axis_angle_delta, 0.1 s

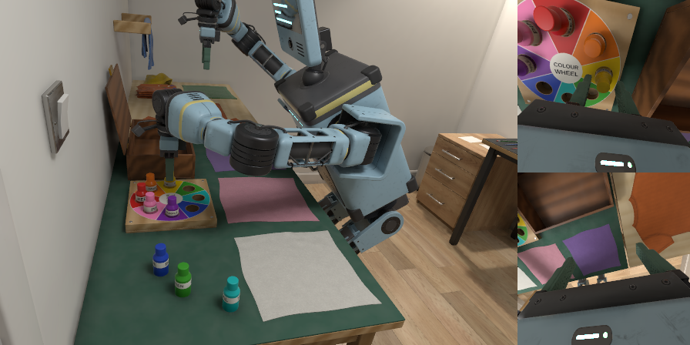R 468 -249 321, 0 0 -100, 0 -100 0, 110. L 581 126 70, 0 1 -100, -1 -100 -1, 44. Base. Camera 547 1063 551, -21 -87 -44, -98 19 11

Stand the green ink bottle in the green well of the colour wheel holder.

right position: 0.0 0.0 0.0
left position: 0.0 0.0 0.6
base: 0.0 0.0 0.0
